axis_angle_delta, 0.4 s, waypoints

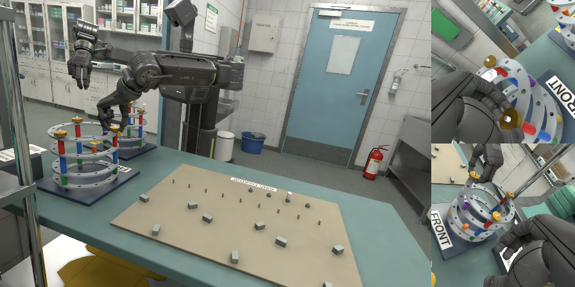R 558 54 259, 0 0 -100, 62 78 0, 30, tips 13 18 105, 20 61 105, 5 61 105, -8 34 55, -18 33 50. L 591 312 181, 1 0 -100, -45 89 0, 22, tips 17 -21 104, 19 -58 105, 5 -52 103, -8 -34 48, -19 -34 43. Base. Camera 925 946 400, -74 -58 -33, -65 75 13

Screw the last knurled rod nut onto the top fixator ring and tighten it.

right position: 0.0 0.0 0.0; gripper: 2.9; thumb: 0.0 0.0 0.0; index: 0.0 -0.1 0.0; middle: 0.1 -0.1 0.0; ring: 0.0 0.0 -0.1; little: -0.1 0.0 0.0
left position: 0.0 0.1 -0.1; rotation: -0.86 0.49 -0.17 0.5; gripper: 3.4; thumb: -0.4 0.4 0.0; index: 0.1 -0.4 0.0; middle: 0.1 -1.1 0.2; ring: 0.0 0.1 0.6; little: 0.1 0.1 0.6
base: 0.0 0.0 0.0
